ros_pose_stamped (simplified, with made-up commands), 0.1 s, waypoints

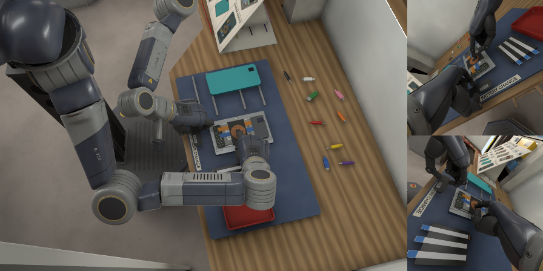R 434 -288 28, 0 11 -99, 8 99 11, 0, tips 33 78 95, 29 110 121, 5 40 64, -10 38 58, -22 37 54. L 304 -205 32, 5 1 -100, -98 -17 -5, 10, tips 17 -29 107, 18 -64 108, 6 -44 66, -10 -42 59, -22 -41 53. Base. Camera 342 -577 920, -2 37 -93, 100 -5 -4
right_pose: {position: {x: 0.4342, y: -0.2876, z: 0.0284}, orientation: {x: -0.038, y: -0.998, z: -0.056, w: 0.001}}
right_gripper: {position: 0.0000}
right_thumb: {thumb_x: 0.0329, thumb_y: 0.0780, thumb_z: 0.0946}
right_index: {index_x: 0.0287, index_y: 0.1099, index_z: 0.1209}
right_middle: {middle_x: 0.0054, middle_y: 0.0402, middle_z: 0.0637}
right_ring: {ring_x: -0.0099, ring_y: 0.0380, ring_z: 0.0585}
right_little: {little_x: -0.0217, little_y: 0.0375, little_z: 0.0545}
left_pose: {position: {x: 0.3038, y: -0.2048, z: 0.0317}, orientation: {x: -0.764, y: 0.645, z: -0.017, w: 0.019}}
left_gripper: {position: 0.0096}
left_thumb: {thumb_x: 0.0171, thumb_y: -0.0294, thumb_z: 0.1066}
left_index: {index_x: 0.0177, index_y: -0.0636, index_z: 0.1076}
left_middle: {middle_x: 0.0064, middle_y: -0.0444, middle_z: 0.0660}
left_ring: {ring_x: -0.0103, ring_y: -0.0415, ring_z: 0.0588}
left_little: {little_x: -0.0217, little_y: -0.0410, little_z: 0.0530}
base: {forward: 0.0000, left: 0.0000, turn_left: 0.000}

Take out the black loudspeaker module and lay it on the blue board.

right_pose: {position: {x: 0.4346, y: -0.2903, z: 0.0175}, orientation: {x: -0.038, y: -0.999, z: -0.027, w: 0.001}}
right_thumb: {thumb_x: 0.0329, thumb_y: 0.0780, thumb_z: 0.0953}
right_index: {index_x: 0.0259, index_y: 0.0887, index_z: 0.1259}
right_middle: {middle_x: 0.0053, middle_y: 0.0402, middle_z: 0.0642}
right_ring: {ring_x: -0.0100, ring_y: 0.0380, ring_z: 0.0583}
right_little: {little_x: -0.0217, little_y: 0.0369, little_z: 0.0560}
left_pose: {position: {x: 0.2978, y: -0.2045, z: 0.0057}, orientation: {x: -0.764, y: 0.645, z: -0.016, w: 0.023}}
left_gripper: {position: 0.0058}
left_thumb: {thumb_x: 0.0175, thumb_y: -0.0314, thumb_z: 0.1051}
left_index: {index_x: 0.0187, index_y: -0.0604, index_z: 0.1062}
left_middle: {middle_x: 0.0064, middle_y: -0.0445, middle_z: 0.0660}
left_ring: {ring_x: -0.0095, ring_y: -0.0409, ring_z: 0.0594}
left_little: {little_x: -0.0212, little_y: -0.0400, little_z: 0.0536}
base: {forward: -0.0003, left: -0.0002, turn_left: 0.000}
